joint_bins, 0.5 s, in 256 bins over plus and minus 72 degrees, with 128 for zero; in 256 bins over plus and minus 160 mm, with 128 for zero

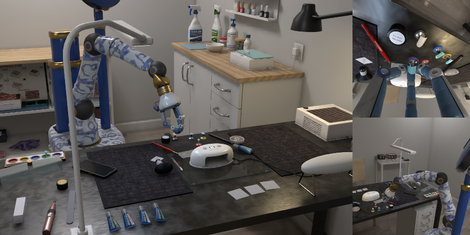R joints -23 14 8 95 -15 42 -36, 561 248 816, 49 13 -86, 20 95 26, 2, tips 0 -11 145, 7 4 145, -7 4 145. Torso joints 229. Base. Camera 1844 -475 1418, -82 45 -35, 48 88 0

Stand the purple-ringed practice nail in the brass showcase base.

136 114 122 141 129 132 131 0 128 128 128 128 128 128 128 128 128 128 128 128 128
